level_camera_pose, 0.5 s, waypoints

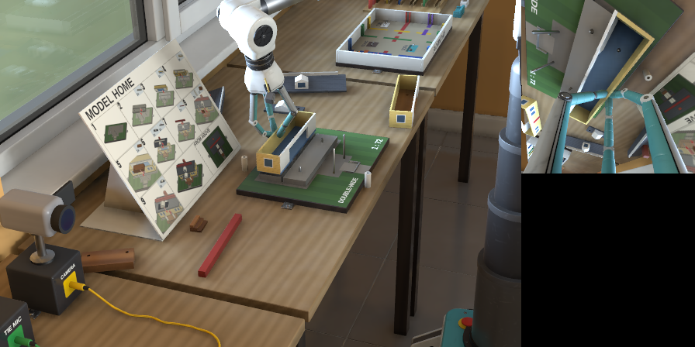R -2 876 1768, 13 95 27, -93 2 37, 0, tips 0 -7 198, 3 4 199, -4 4 198. Base. Camera 1750, -2 48 87, 100 4 0
R500719692513595527407502537000t500500500i500500500m500500500 B500500500

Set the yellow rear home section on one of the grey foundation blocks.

R500721692513595527407502537042t500526488i470480482m531481482
